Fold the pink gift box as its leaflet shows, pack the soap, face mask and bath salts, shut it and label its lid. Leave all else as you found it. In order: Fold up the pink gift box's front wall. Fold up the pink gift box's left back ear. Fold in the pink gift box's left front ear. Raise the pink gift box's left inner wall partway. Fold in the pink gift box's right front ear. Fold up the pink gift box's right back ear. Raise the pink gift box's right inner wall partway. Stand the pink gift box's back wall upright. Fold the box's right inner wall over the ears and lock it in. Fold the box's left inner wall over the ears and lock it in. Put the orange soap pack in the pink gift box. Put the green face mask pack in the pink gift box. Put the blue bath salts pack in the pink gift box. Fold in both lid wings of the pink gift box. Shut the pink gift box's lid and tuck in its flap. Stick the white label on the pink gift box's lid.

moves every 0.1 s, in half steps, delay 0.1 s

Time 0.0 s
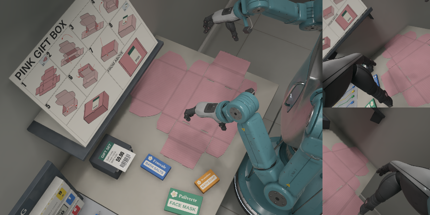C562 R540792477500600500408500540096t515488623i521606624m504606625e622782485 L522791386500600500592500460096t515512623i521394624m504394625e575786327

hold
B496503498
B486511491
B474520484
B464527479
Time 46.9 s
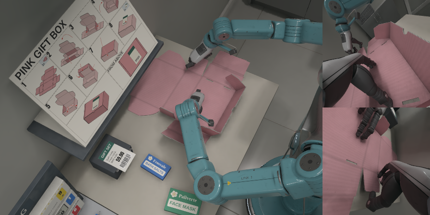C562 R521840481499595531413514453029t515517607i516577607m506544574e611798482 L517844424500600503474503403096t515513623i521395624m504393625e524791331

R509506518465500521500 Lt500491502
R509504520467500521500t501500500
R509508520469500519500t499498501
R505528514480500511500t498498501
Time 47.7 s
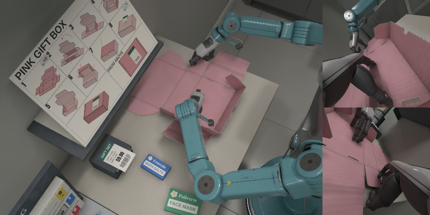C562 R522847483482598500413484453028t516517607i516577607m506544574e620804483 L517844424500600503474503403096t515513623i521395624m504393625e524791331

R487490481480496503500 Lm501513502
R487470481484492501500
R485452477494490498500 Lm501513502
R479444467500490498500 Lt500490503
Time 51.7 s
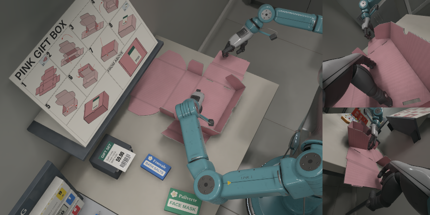C562 R556846490475596488415472455029t516517607i516577607m506544574e654805488 L517843424500600503474503403096t515512623i521395624m504396625e524791331

R496520496 Lt500491502
R492512492 Lt500492502m501511502
R489502486 Lm501509502
R487498481
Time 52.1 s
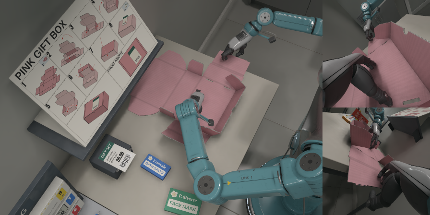C562 R555849488476596487415472455029t516517607i516577607m506544574e653807487 L517843424500600503474503403096t515511623i521395624m504398625e524791331

R487498481 Lm501508502
R490490488 Lm501507502
R494476492502498498500 Lt500493502m501506502
R494458494504492494500 Lm501505502
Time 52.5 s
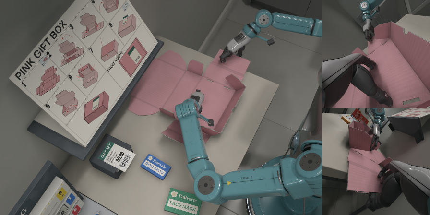C562 R553847485476596487415473454029t516517607i516577607m506544574e652807486 L517843424500600503474503403096t515511623i521395624m504397625e524791331

R490444488504486490500 Lt500493502
R487432479504486490500t501501500 Lm501504503
R481426469502486494500 Lm500503502
R475426461500486498500
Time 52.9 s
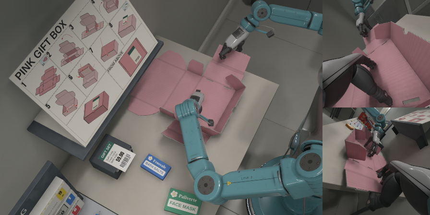C562 R551834481482598489418479446029t516517607i516577607m506544574e648803490 L517843424499600503474503403096t515510624i521395624m504397626e524791331

R472432453500484500500 Lt500494501m500502502
R468440443500484500500
R462448437498486500500 Lt500495501m501501501
R459458432498486500500 Lm501500501
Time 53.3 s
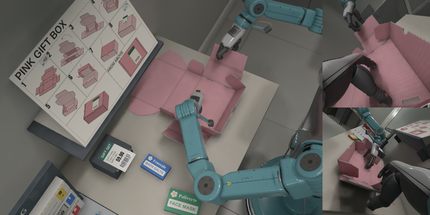C562 R546819470484598487425479437028t517517607i516577607m506544574e638800492 L517843424499600504474503403096t515510623i521395624m504397626e524791330

R459468432500488500500t500500499 Lt500495501
R462482439500488500500t499500499 Lm500499501
R468492447500490500500
R472498455500490500500 Lt500496501m500498501
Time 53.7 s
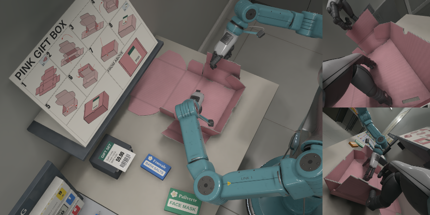C562 R538813456485598486431479430028t516517606i516577607m506544574e626799489 L517843424499600503474503403096t515510623i521395624m504396626e524791331

R475496461498492500500 Lt500497500
R483482475 Lm500497501
R492470494500496500500i500497500 L504524496
R491472514508494500500i500495500 L504504496494498498500m500496500e494490502
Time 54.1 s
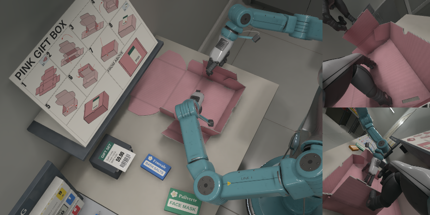C562 R534810449486598485434479427028t516517606i516577607m506544574e618799487 L517843424499600503474503403096t515510623i521395624m504396626e524791330

R485486531516490503500 L506482500494494498500t500495501i500502501m500499500
R476504549526484503500i500495500 L512474510494478500500m501501500
R472516561532480505500t501500500i500499500 L517476519496462500500t500499502i500504501m500505500
R466526563530480505500t501505499i501497499m500500499 L521490521498452500500t500501501
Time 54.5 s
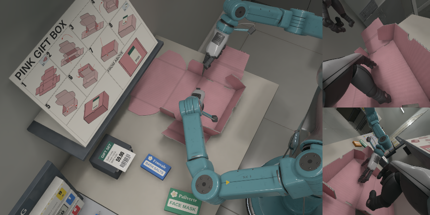C562 R530809457485599497442489419025t516517606i517571607m506544574e614793488 L519840425500600500485500401095t515505624i521397625m504395626e522789330

R462534557524486503500t500502500i500498500m500500501 L521498523500446500500t500499500m500501499
R458540548514492503500t500504500m500500501 L523500525500444500500t500498500i500500499m500503499
R456542540506496502500t501503501i500499501m500500501 L523498527500442500500t500496500i500498499m500504500
R457546536t501503500 L523498527500442500500m500505500
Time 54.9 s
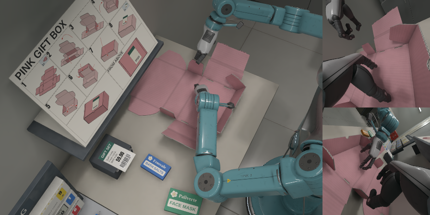C562 R522816469482598510450499413021t516521606i517569607m506543575e608789487 L523839430500600500524500403088t515505624i521404627m504399625e524792333

R461542533t500501500i500498500m500500499 L519500525500444500500t500497500i500499498m500505500
R475526519t500506498i501493497m500500497 L515508521502454500500t500499500i500500499m500499500
Rt500501500i500499500m500500499 L513518515502468500500t500493501i500498499m500502500
Rt500502500i500499500 L508534506500484500500t500499500i500497499m500502500
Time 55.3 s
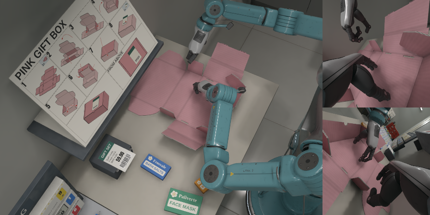C562 R515823474482598510450499413015t517525606i518565606m506544573e602787484 L527840435500600501558500419083t515502625i521405626m504402625e530798341

Ri499504502m500500502 L502542502i500500499m500500499
R500502502m500500501 L500532500t500492500i500506500m500502500
Ri500502500 L502530496t501482500i500511501m500504500
L502530496498500500500t501483501m500505501
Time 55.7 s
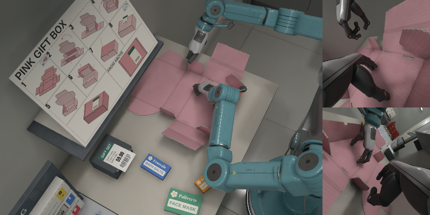C562 R515822474482598510450500413015t517526606i517568608m506543574e602787484 L527843436500600501562501421080t514501624i521406626m504405624e532801343

Lt501487501i500505501m501504501
Lt501491501i500503500
L500530494t501495501i500501500m501502501
Lt501497501i500499500m500501501
Lt501498501i500499500
Lt501499500i500498500
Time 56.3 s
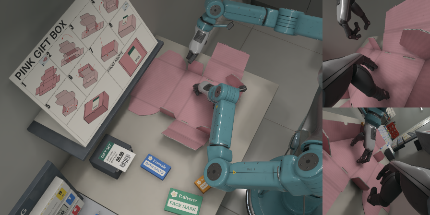C562 R515823474482598510450500413015t517526606i517569607m506543574e602787484 L527843436500600501562501421076t514499625i521408626m504407625e533801344

R498500502
Lt501497500i500499500
Lt501498500
Lm501500500
Lt501499500m501499500
R498512502t501501500i500499500 Li500499499
R498534502t501504499i501496499m500500499 Lt501500501
R498546502t501504500i500495500m500501500
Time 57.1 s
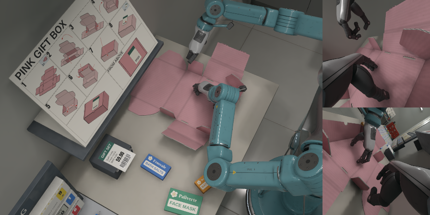C562 R515823474481598510450500413015t517526606i517568607m506543574e602787484 L527843436500600501562501421077t514499624i521407626m504407624e533801344

R498546502t500505499i500495499m500500499 Lt501500500
R498540500t500500501i500499501m500500501 Lm500499501
R498532500t500502501i500497501
R498522502 Lt501500500
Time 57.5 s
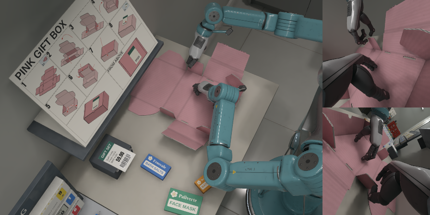C562 R515832475482598510450500413008t517530606i518564607m506544574e602790482 L527843436500600500562500421078t514499624i521406625m504407624e532801344

R498512502t500501499i500498499
Rt501507496i502492496m500500497
Rt500500499i500499499m499500500
Rt501503499i501496499m500500499
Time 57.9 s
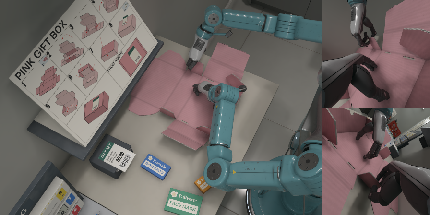C562 R515835475481598510450500413005t518532605i518561607m506543574e602791481 L527843436500600501562501421078t514500624i521406625m504407624e532801344

Rt499498502i499501502m500500502
Rt500500501i500499501m500500501
Rt501505498i501494498m500500498
Rt500500501i500499500m500501500
Rt500504499i500497499m500500499
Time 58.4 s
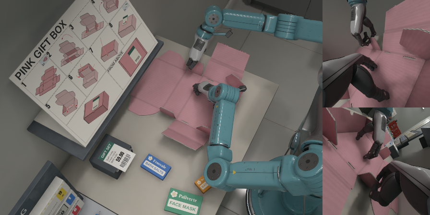C562 R515835475482598510450500413000t518536605i519556606m506543573e602791481 L527843436500600501562501421078t514500624i521406625m504407624e532801344

Rt499499502i499501502m500500502
Rt499500500i500500501m500500501
Rt500504499i500496499m500500499
Rt500500501i500499500m500500501
Rt501505498i501496498m500500499
Rt501511494i502490494m500500497
Rt502518489i503484489
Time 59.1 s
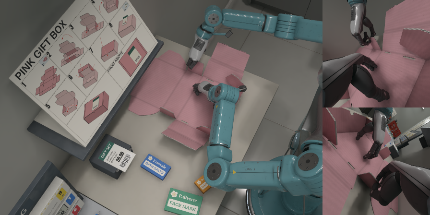C562 R515835475481598510450500413000t518538606i519555607m506543573e602791481 L527843436500600501562501421078t514500624i521406625m504407624e533801344

Ri503484489m500500497
Ri503483488m500500497
Rm500500497
Rm500500497
Rm500500497
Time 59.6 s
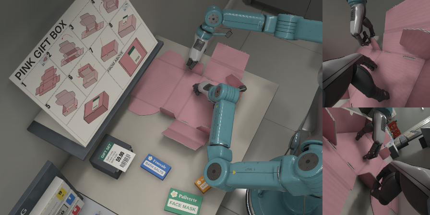C562 R515835474481598510451499413000t517540605i519555607m506543568e602791481 L527843436500600501562501421078t514499624i521406625m504407624e533801344

hold
R506498498m500500497
R517490487
R525486479
R529488475t503516489m500501499
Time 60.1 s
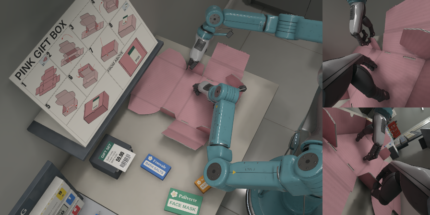C562 R516834473481598510450499413000t518540605i519554607m506544564e604792482 L527843436500600501562501421078t514500624i521406625m504407624e533801344

R531492473
R533498471
R537506471
R537512471
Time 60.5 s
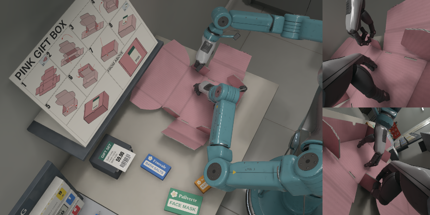C562 R522831468481598511450499413000t518540605i519554607m506544563e610795484 L528843436500600501561501421079t514501624i521406625m505409624e533801344

R537518475
R537524477
R535530481
R531536483
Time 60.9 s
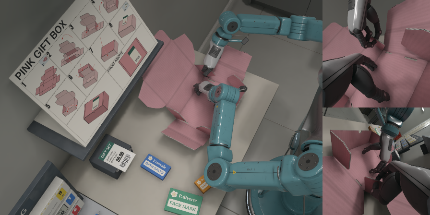C562 R530832463481598510450499413000t518540605i519554607m506544563e617799485 L528843436500600501561501421079t514502624i521406625m505408624e533801344

R527538485
R520540489
R516540493
R512540496
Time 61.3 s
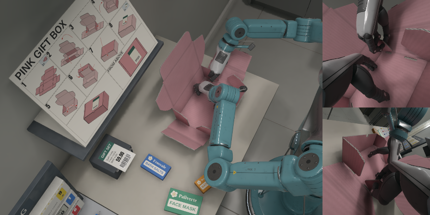C562 R535836459480597510450499413000t518539605i519553607m506545561e622802485 L528843436500600501561501421079t514501624i521406625m505408624e533801344

R508538498t503518488i504483488m500499502
R504534504
hold
R500528506
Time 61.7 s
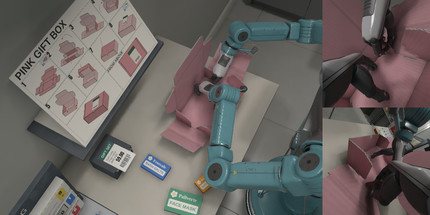C562 R537839458479597511450499413000t517538606i519552607m507546560e625803485 L528843436500600501561501421079t514500624i521406625m505407624e533801344

hold
L496510488498506500500
L493474478496518504500i500501500m499500501e475476475
L489438472496528508500t500498500
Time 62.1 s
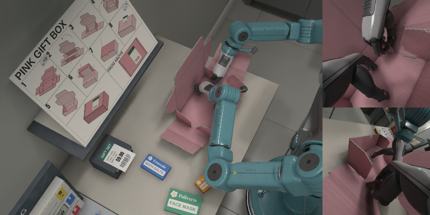C562 R537839458479597511451499413000t517538606i519552607m507546560e625804485 L528843435500600500560500420079t515499624i521406625m505405625e532801343

L489416474496532512500t500490501i500506501m500504500
L489424472493536516500t501483500i500511501m500506500
L487438469491540522500t500499500i500501500m501500500
L485454463491544530500t500495500i500504500m500503500
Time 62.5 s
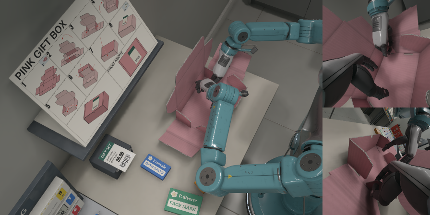C562 R537839458479597511450499413000t517538606i519552607m507546560e625803485 L526828429490599498540502408066t515491625i521411626m504409625e525792337

L484468459491546536500t500508500i500497499m500501500
L482478455490548540500t500505500m500501500
L482482455490548542500
L480488455492548542500t500499500i500501500m500501500
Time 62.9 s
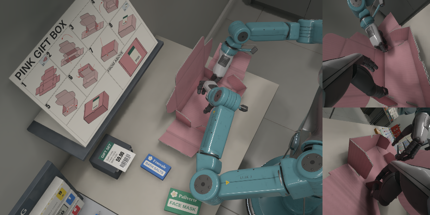C562 R537839458479597511451499413000t517538606i519552607m507546560e625803485 L522819420464593499507501400066t515493625i521412625m504411625e520784327

L478498455498548542500t500493500i500505501m500502500
L476510455504546544500t500497500i500506500m500505500
L476520457510544544500t500497500m500505500
L479520465511538538500t500497500i500503500m500505500
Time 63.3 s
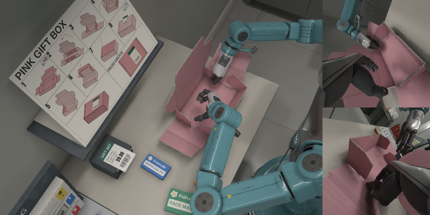C562 R537839458479597511451499413000t517538606i519552607m507546560e625803485 L517817410438577515472496404061t515490625i521415626m504413625e520779311

L485516475507526526500m500504500
L490510488503514514500t500500499i500502500m500501500
Lt500493499i500507499m500503499
Lt500499500i500502500m500501500
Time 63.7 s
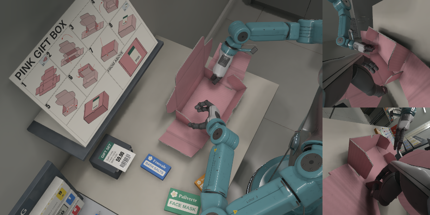C562 R537839458479597511450499413000t517538606i519552607m507546560e625803485 L514820405428561533454494411055t515488625i521418626m504418625e524778299

Li500499500
Lt500503500
hold
Lt500501500
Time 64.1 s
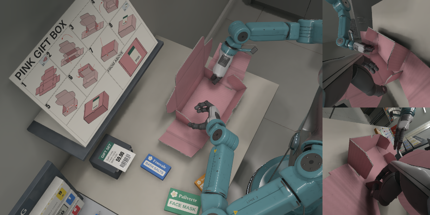C562 R537839458479597511450500413000t517538606i519552607m507546560e625803485 L514820405428561533454494412053t515487624i521419625m504419625e524778298

L494504504
hold
L496504504
hold
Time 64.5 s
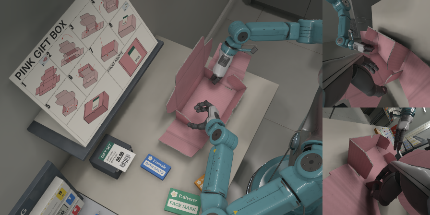C562 R537839458479597511450500413000t517538606i519552607m507546560e625803485 L513820405428561533454494411054t515488624i521419625m504419625e524778299

hold
L496530502500500502500e502510502
Re498500502 L496558504502500504500
L496568506502500504500
L496566506502500504500t500498500i500502500m500502500
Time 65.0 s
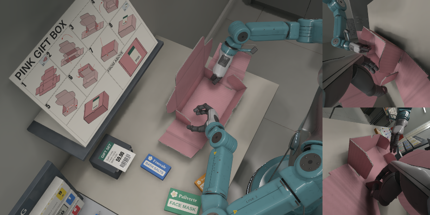C562 R537839458479597511451500413000t517538606i519552607m507546560e625803486 L513827405427560533454493411054t515488624i521419625m504419625e525781299

L490552508502500504500t500496500i500503500
L486538511t500498500i500502500
L479524515t500497500i500502500m500501500
L477514519500502500500t500490498i500507499m500504499
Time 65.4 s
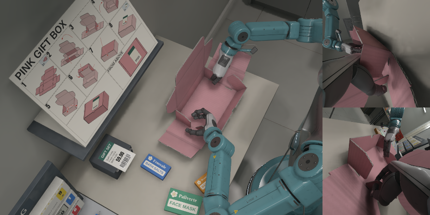C562 R537839458479597511450500413000t517538606i519552607m507546560e625803486 L511837407426557534454493411049t515485624i521421625m504421625e528788301

L477510519t500496500i500505500m500505500
L479512517502500502500t500501500i500505500m500505500
L481514517502500504500t500505501i500503501m500504501
L481516515502500504500i500504500m500505500
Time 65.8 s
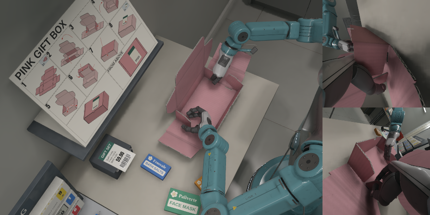C562 R537839458479597512450500413000t517538606i519552607m507546560e625803486 L507838411425557535454494412040t515482624i521427625m504426625e527789304

L483516513i500505500m500505500
L488514510502500504500i500506500m500505500
L492512506m500505500
Lt500496500i500501500m500501500
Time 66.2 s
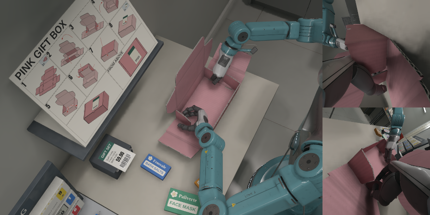C562 R537839458479597511450500413000t517538606i519552607m507546560e625803486 L504840413425556535454494412037t515484625i521433625m504431625e526790307

Lt500489499i500504499m500501499
Lt501480496i500509497m500503498
Lt502475493i500514495m500507497
hold
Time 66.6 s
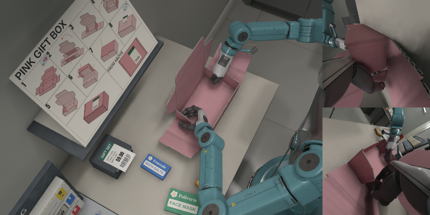C562 R537839458479597511451500413000t517538606i519552607m507546560e625803486 L504840413425556535454494412019t516471623i521440624m505434624e526790307

Lt501485496i499510497m500508499
Lt500494499i499505499
Lt500498501i500504500
Lt500497499i500506499m500502500
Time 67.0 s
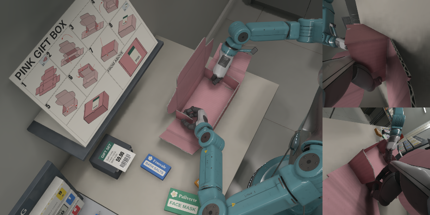C562 R537839458479597512451500413000t517538606i519552607m507546560e625803486 L504840413425556535454494412001t517460620i520446622m505443623e526789307

L498510500t500497499i500504499
Lt500492498i500507498m500503500
Lt501487496i500509497m500504499
Lt501486495i499510496m500504499
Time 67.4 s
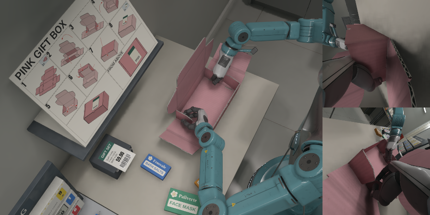C562 R537839458479597512451500413000t517538606i519552607m507546560e625803486 L504840413425556535454494412000t516461621i521448623m505445623e526790307

Lt501484494i499512495m500505499
Li499513495
Lt501484494
hold
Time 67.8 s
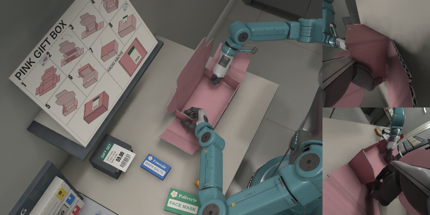C562 R537839458479597512451500413000t517538606i519552607m507546560e625803486 L504840414425556535454494412000t516461621i522448623m504448623e526790307

Lt501483493
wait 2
L496512500
Rt503515491i503488491 L496514500
Rt501505497i501496497m500500501 L496516500
R498518506t500499500i500501500 L496518500
R498488506t500499500
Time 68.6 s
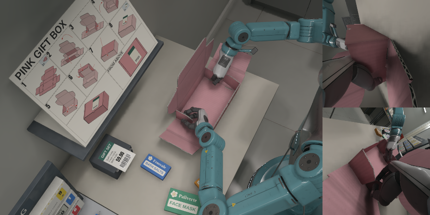C562 R537839458479597512451500413000t517537606i519551607m507546559e625803486 L504840414425556535454494412000t517461622i522449624m504448623e526790307

R498452508t500498500i499503501m500500501
R500422506t500498500i499503500
R506418508498502500500t500494500i499509500m500499503
R517424525492504504500t500491502i498512500m500497507
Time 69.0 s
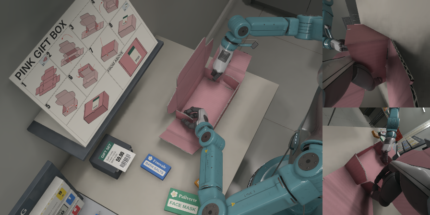C562 R537830459481598511450500413000t517535606i519554608m507546560e623800488 L504840414425556535454494412000t516461622i522449624m504448623e526790307

R532430545488504506500t501493501i499510500m499499507
R546438562484506509500t501497500m499498508
R551446568482506511500m499500506
R553466570484506509500m500500506
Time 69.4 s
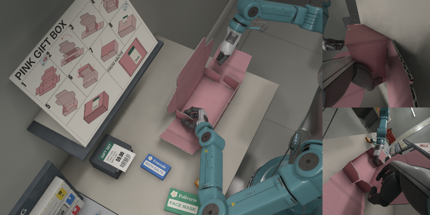C562 R544815467477597504448491415012t517528607i518565608m506544568e630795495 L504840414425556535453494412000t516461622i522449624m504448623e526790307

R549486568488506506500
R546512564492504504500
R544530562496504502500m500500501
R544540560496502502500
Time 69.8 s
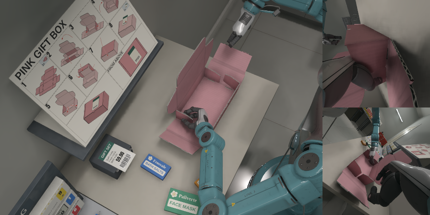C562 R555811481471596496445480419012t517528606i518566608m506543573e645792498 L504840414425556535453494412000t516461622i522449624m504448623e526790307

R542544560496502502500
R542546560
R538542555498502500500
R525528535498502500500
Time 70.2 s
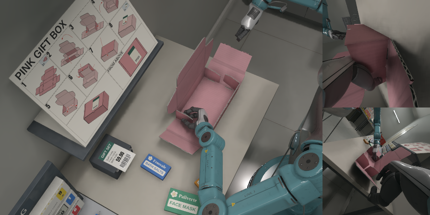C562 R564819494469595494444477420012t518528606i518566608m506543574e655792498 L504840414425556535453494412000t516461622i522449624m504448623e526790307

R509512514
R500504504
hold
hold
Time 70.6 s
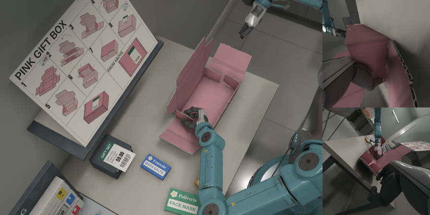C562 R568823499469595493444476421012t518528606i518566608m506543574e658792498 L504840414425556535454494412000t516461622i522449624m504448623e526790307

hold
hold
R498502500
R498502498
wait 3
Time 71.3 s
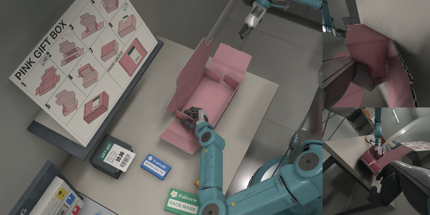C562 R568823498469595493444476421012t518528606i518566608m506543574e658792498 L504840414425556535454494412000t516461622i522449624m504448623e526790307

Rt500500501i500501502m500500501
Rt501494509i499509511m499501512
Rt501480517i500524518m498512533
Rt500470516i501532514m498540547
Rt499470509i504527506m499559538
Rt498477501i504514500m500545520
